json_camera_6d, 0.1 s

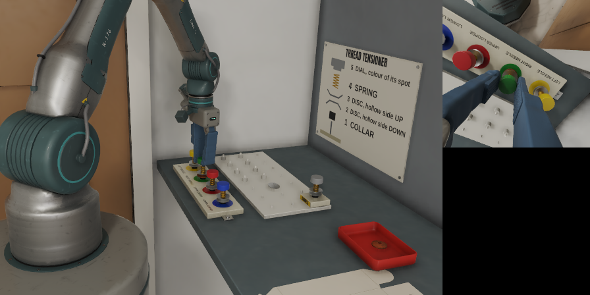R -56 29 1263, -2 94 33, -54 -29 79, 28. Base. Camera 517, 2 -94 -33
{"arm": {"position": [-0.056, 0.029, 1.263], "rotation": [-0.840, 0.161, -0.519, -0.543, -0.285, 0.790], "gripper": 0.028}, "base": [0.000, 0.000, 0.000]}

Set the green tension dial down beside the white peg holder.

{"arm": {"position": [-0.057, 0.029, 1.262], "rotation": [-0.778, 0.191, -0.598, -0.628, -0.267, 0.731], "gripper": 0.000}, "base": [0.000, 0.000, 0.000]}
